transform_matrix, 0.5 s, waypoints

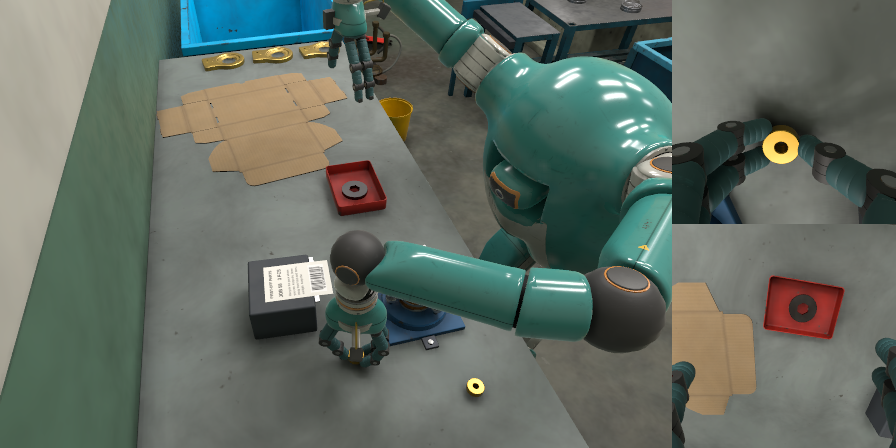R 400 -258 272, 0 0 -100, 0 100 0, 126, tips 0 -75 146, 12 74 147, -12 74 147. L 589 167 21, 0 0 -100, 87 -49 0, 17, tips 0 17 145, 12 -17 146, -12 -17 146. Base. Camera 778 530 715, -29 -66 -70, -91 42 -1
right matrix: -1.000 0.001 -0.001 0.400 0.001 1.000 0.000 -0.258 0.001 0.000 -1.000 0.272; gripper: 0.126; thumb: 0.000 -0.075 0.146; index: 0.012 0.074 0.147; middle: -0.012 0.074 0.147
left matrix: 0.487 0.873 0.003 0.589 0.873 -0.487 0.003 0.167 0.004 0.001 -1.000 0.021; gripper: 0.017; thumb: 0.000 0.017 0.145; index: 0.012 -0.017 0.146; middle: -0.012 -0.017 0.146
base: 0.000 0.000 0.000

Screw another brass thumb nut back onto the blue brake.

right matrix: -1.000 0.001 0.000 0.400 0.001 1.000 0.000 -0.258 0.000 0.000 -1.000 0.272
left matrix: 0.299 0.954 0.005 0.571 0.954 -0.299 0.004 0.153 0.005 0.004 -1.000 0.111; gripper: 0.002; thumb: 0.000 0.005 0.141; index: 0.012 -0.008 0.143; middle: -0.012 -0.006 0.143
base: 0.000 0.000 0.001
